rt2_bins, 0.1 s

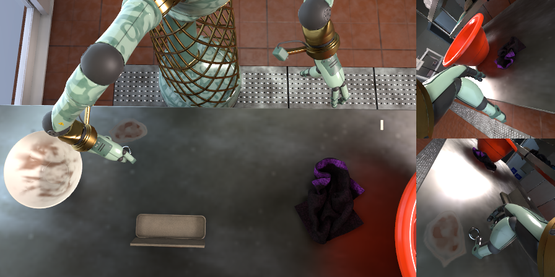R 217 -463 34, -2 14 -99, 99 15 0, 27, tips 13 12 91, 14 67 91, 5 37 62. L 463 -42 177, 0 0 -100, -100 0 0, 81, tips 13 10 103, 18 -89 104, 3 -89 105. Camera 488 -414 934, -15 14 -98, 70 72 0

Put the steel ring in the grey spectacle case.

0 128 131 120 128 128 128 170 128 128 128 128 128 128 128 128 128 128 128 128 128 128 128 0 128 128 128 128 128 128 128 128 128
